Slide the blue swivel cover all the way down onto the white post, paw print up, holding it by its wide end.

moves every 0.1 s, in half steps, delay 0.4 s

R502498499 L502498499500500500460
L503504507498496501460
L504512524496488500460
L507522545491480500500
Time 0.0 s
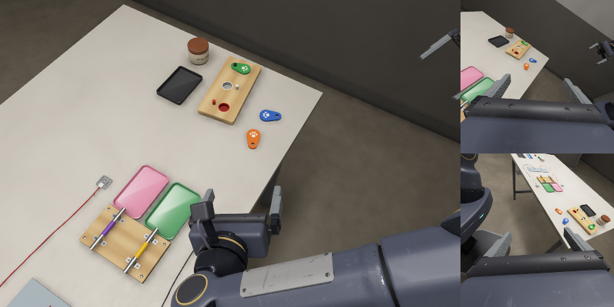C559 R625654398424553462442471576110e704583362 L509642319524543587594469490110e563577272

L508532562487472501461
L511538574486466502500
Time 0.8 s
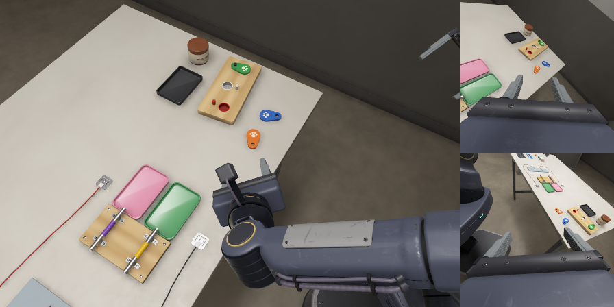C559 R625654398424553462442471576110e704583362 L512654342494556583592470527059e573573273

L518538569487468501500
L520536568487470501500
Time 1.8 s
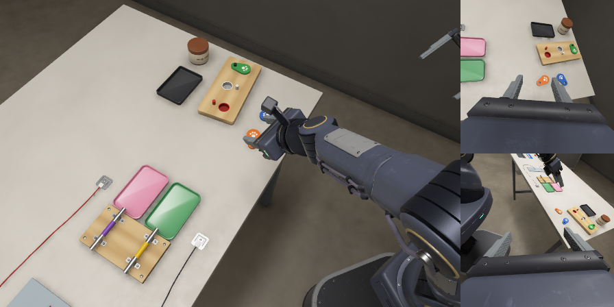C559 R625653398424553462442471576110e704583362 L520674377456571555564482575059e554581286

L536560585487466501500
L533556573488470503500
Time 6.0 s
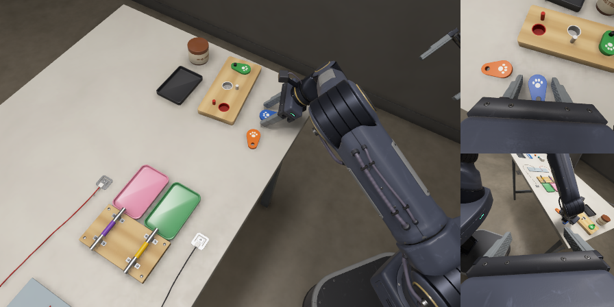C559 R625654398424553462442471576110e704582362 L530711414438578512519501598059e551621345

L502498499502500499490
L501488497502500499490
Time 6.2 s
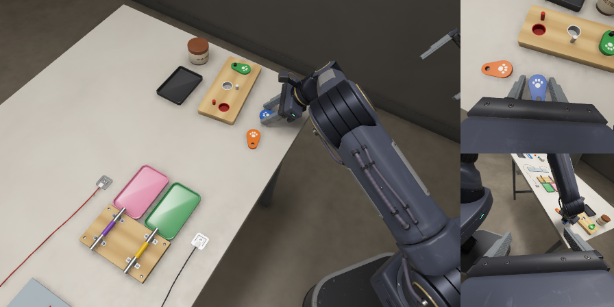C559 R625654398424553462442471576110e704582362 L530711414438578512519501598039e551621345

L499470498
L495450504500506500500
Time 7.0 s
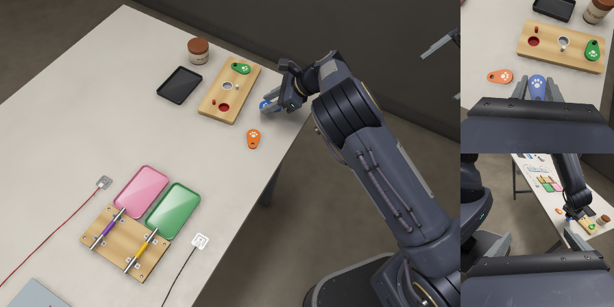C559 R625654398424553462442471576110e704582362 L528699418440578518529500596038e550614340

L477514526503514501500
L485508516503508501500
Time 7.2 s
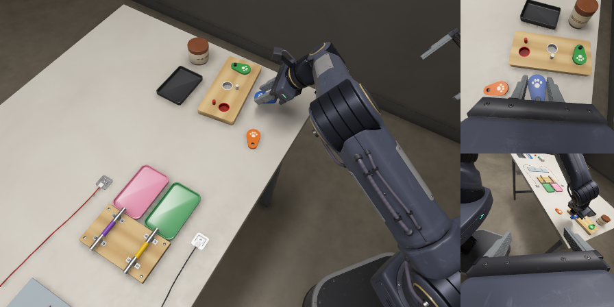C559 R625654398424553462442471576110e704582362 L523697424442578525541501591038e548616340

L490502507
L497500503
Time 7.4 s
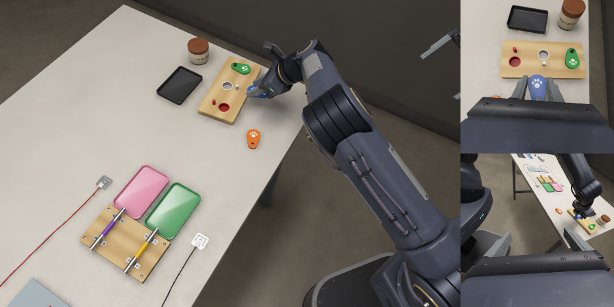C559 R625654398424553462442471576110e704582362 L519698429445578530548501588038e546619340

hold
hold
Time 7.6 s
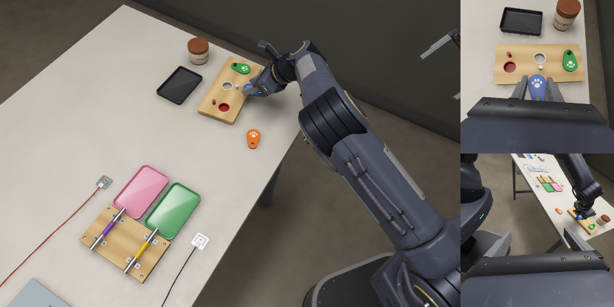C559 R625654398424553462442471576110e704582362 L517700431445577532551500586038e545621341

hold
hold
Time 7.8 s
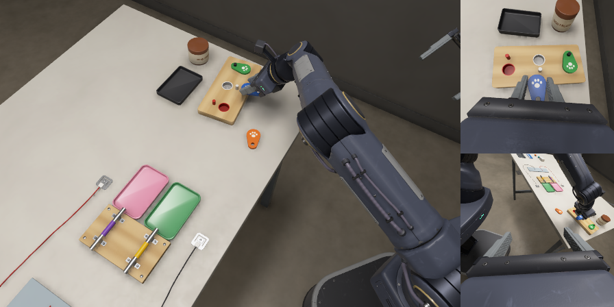C559 R625654398424553462442471576110e704582362 L516700432446577533551500586038e545622341

hold
hold
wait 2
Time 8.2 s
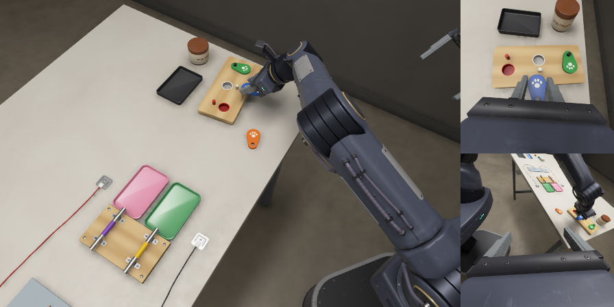C559 R625654398424553462442471576110e704582362 L517700432446577532551500586038e545622341

hold
L483498510
L463498521501500502500
L450498529502500504500
L446496531502500505500
L451498528501500508500
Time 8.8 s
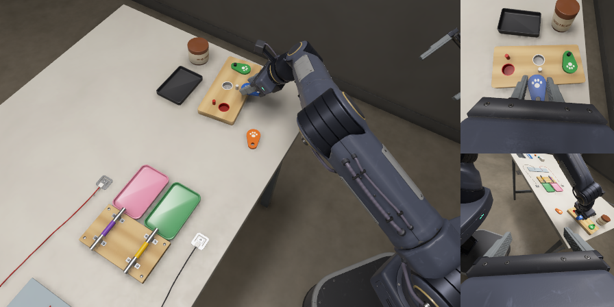C559 R625654398424553462442471576110e704582362 L516700432446577533551500586038e545622341

L462500522501500508500
L478502514
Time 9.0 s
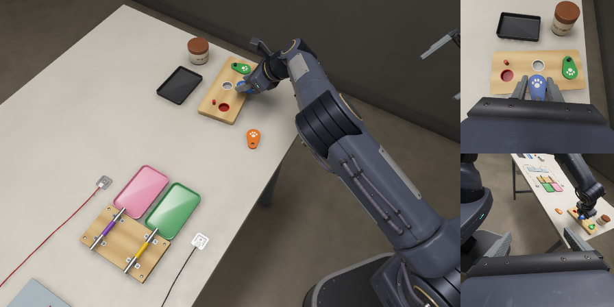C559 R625654398424553462442471576110e704582362 L510700435445577533551500586038e545626343

L486502508
L495502502
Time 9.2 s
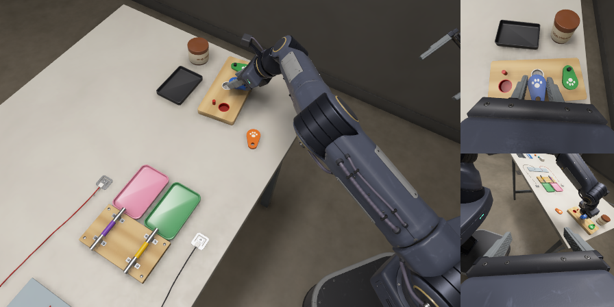C559 R625654398424553462442471576110e704582362 L505700439443575533551501586038e546630345

L500502500
L501502497
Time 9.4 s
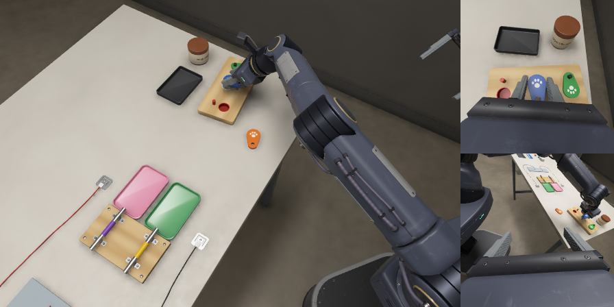C559 R625654398424553462442471576110e704582362 L502700440442574533551502586038e546633347

hold
hold
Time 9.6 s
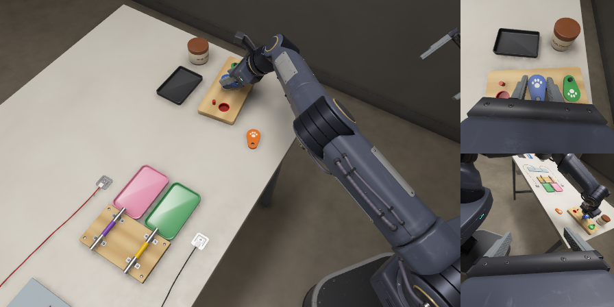C559 R625654398424553462442471576110e704582362 L501701441442574533551502586038e547634347

hold
hold
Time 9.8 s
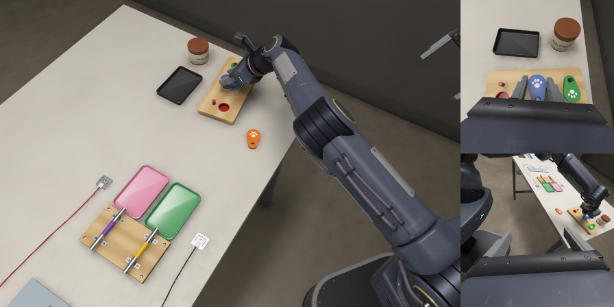C559 R625654398424553462442471576110e704582362 L502701441442574533551502586038e547634347

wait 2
L502500499
L502502499
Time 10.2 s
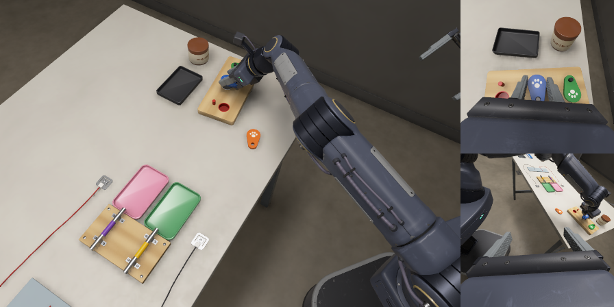C559 R625654398424553462442471576110e704582362 L501701441442574533551502586038e547634347

L502504499
L501502497
L501504497
L499506498
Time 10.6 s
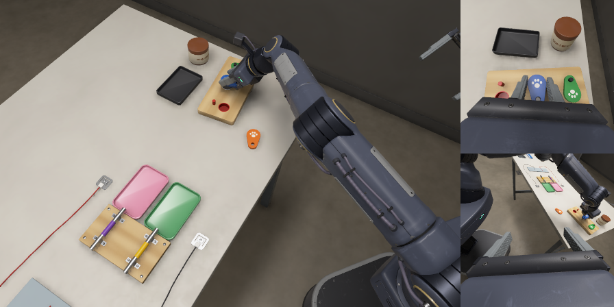C559 R625654398424553462442471576110e704582362 L502702441442574533551502586038e547634347

L499510498
L499512498
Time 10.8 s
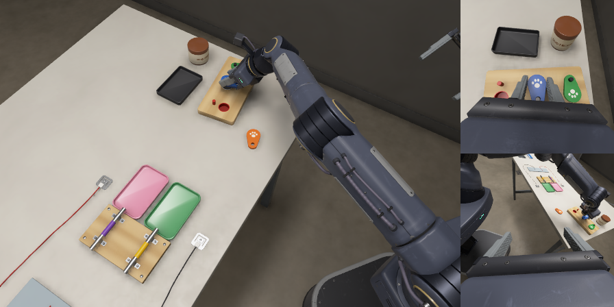C559 R625654398424553462442471576110e704582362 L502702441442574533551502586038e547635347

L501510497
L501510497
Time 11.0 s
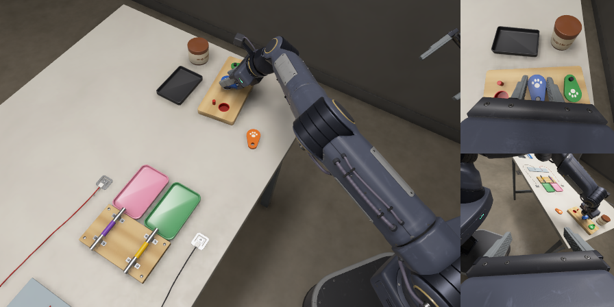C559 R625654398424553462442471576110e704582362 L502703441442574533551502586038e547635348

L501508497
L501506497
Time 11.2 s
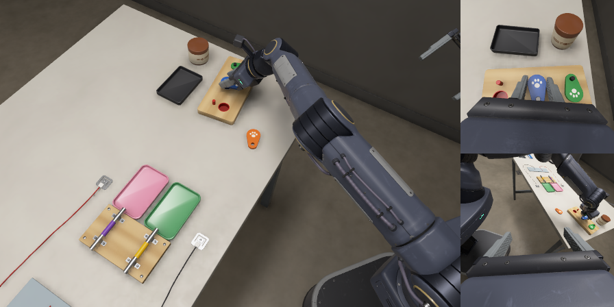C559 R625654398424553462442471576110e704582362 L501704441442574533551502586038e547636348

hold
hold
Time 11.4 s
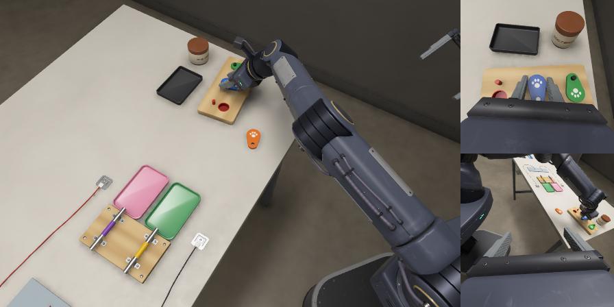C559 R625654398424553462442471576110e704582362 L501705441442574533551502586038e547636348

hold
L501502497500500500515
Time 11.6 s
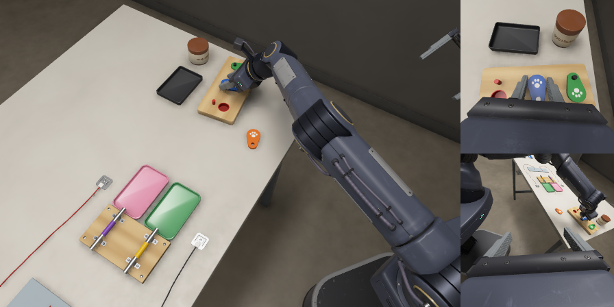C559 R625654398424553462442471576110e704582362 L501706441442574533551502586038e547637348

hold
hold
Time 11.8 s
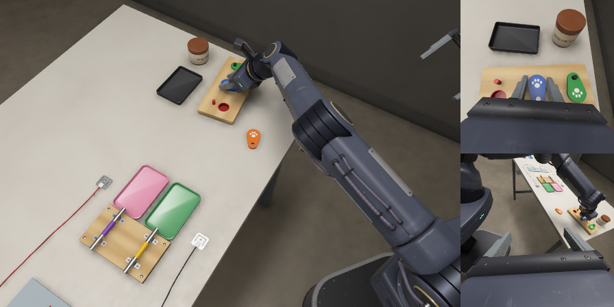C559 R625654398424553462442471576110e704582362 L501706441442574533551501586038e547637348

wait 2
L502498499
L504488498
L505472498
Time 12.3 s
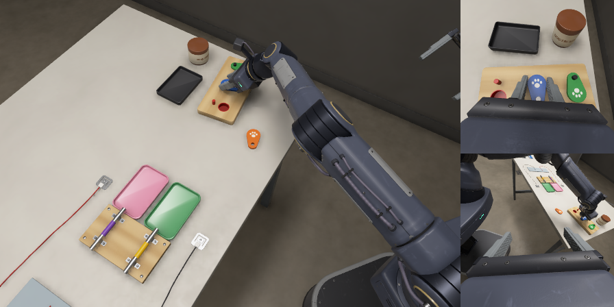C559 R625654398424553462442471576110e704582362 L501706441442574533551502586049e547637348

L510446493
L518420487
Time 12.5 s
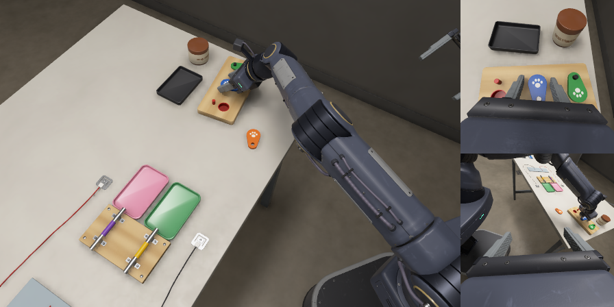C559 R625654398424553462442471576110e704582362 L501706441442574533551502586053e547637348

L525412482
L529416481
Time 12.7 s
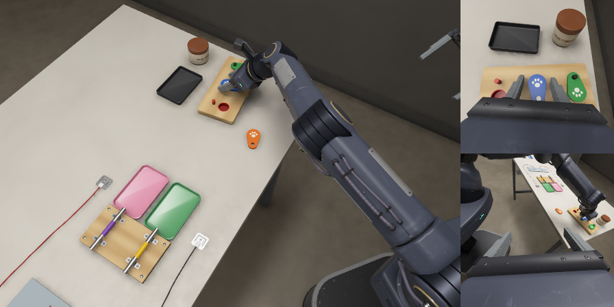C559 R625654398424553462442471576110e704582362 L502704441442574533551502586053e547635348

L526432484
L520452487500500500500
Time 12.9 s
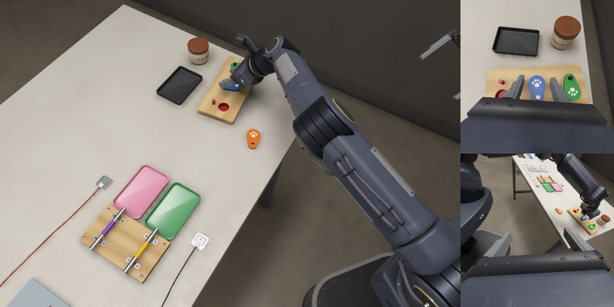C559 R625654398424553462442471576110e704582362 L503697440442574533551502586053e546630346

L513470490
hold
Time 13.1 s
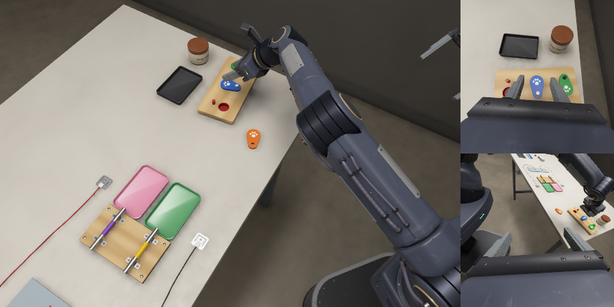C559 R625654398424553462442471576110e704582362 L506688438441574534551502586053e547623343

hold
hold
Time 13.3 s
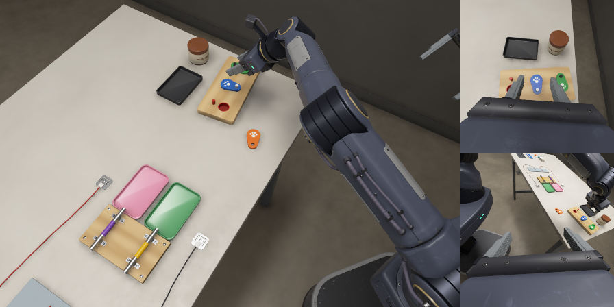C559 R625654398424553462442471576110e704582362 L508683437442574534551502586053e547620341

hold
hold
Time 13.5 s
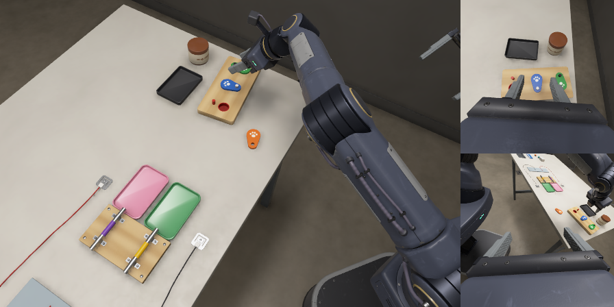C559 R625654398424553462442471576110e704582362 L509681436442574534551502586053e547618341

hold
hold
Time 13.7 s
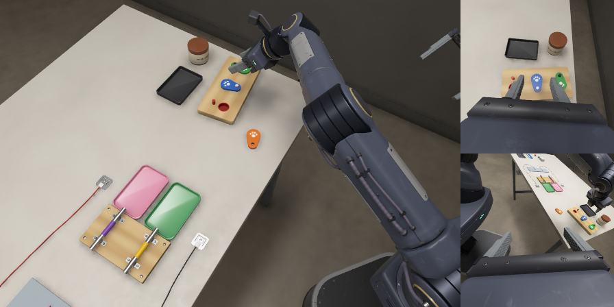C559 R625654398424553462442471576110e704582362 L509682437442574533551502586053e547619341

hold
hold
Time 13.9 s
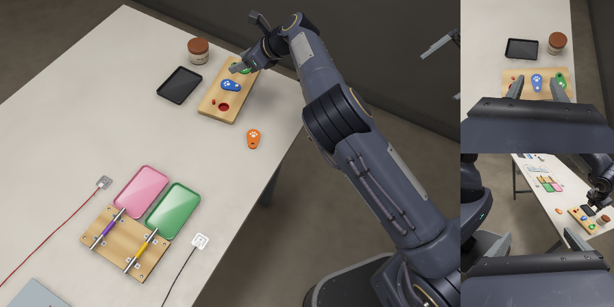C559 R625654398424553462442471576110e704582362 L509682436442574533551502586053e547619341

hold
hold
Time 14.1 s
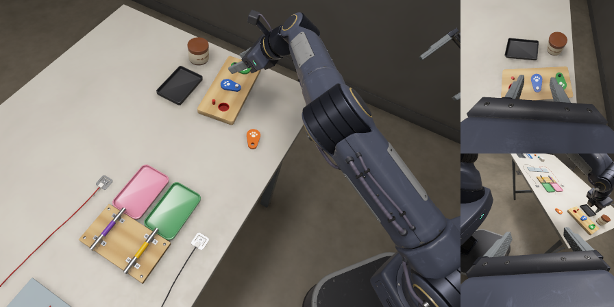C559 R625654398424553462442471576110e704582362 L509682436442574533551502586053e547619341

hold
hold
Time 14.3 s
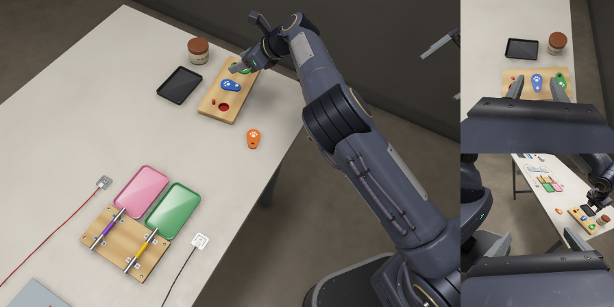C559 R625654398424553462442471576110e704582362 L509682436442574533551502586053e547619341

done
